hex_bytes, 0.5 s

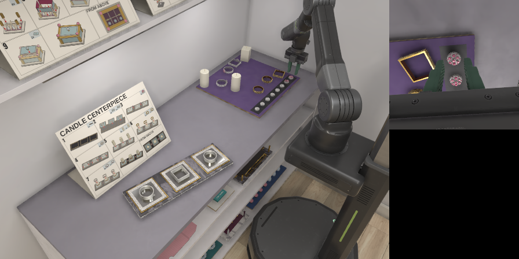R 529 1050 1585, 0 100 0, 77 0 -63, 31. Base. Camera 1107, 0 68 73, 100 1 0

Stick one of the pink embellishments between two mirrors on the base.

7DB7F9951800800800B7D800800800
